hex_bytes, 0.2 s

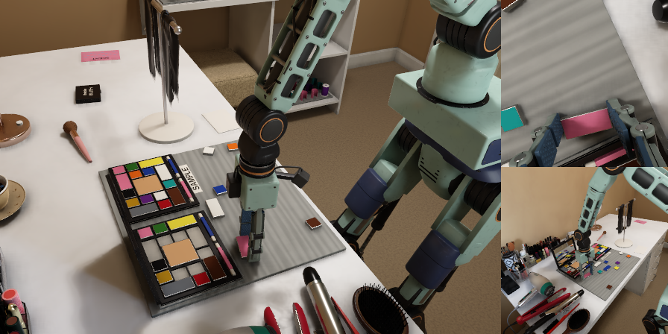R 34 700 675, -2 100 0, 22 0 -97, 57. Base. Camera 732, 3 61 79, 100 -5 0

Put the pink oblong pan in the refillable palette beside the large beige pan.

7E37FF7628008008009BF800800800
